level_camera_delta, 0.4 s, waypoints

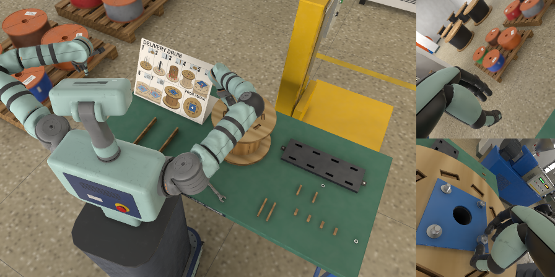R 90 1094 876, -1 100 1, 50 1 -87, 12, tips 14 22 91, 15 56 92, 6 37 62. L -529 941 1005, 0 100 0, 73 0 -68, 27, tips 13 -20 104, 18 -59 105, 3 -59 105. Base. Camera 1289, -1 82 57, 100 1 0

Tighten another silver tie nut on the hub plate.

R502501499500392499501t500499500i500500500m500500500 L500500500500500500501t500500500m500501500 B500500500
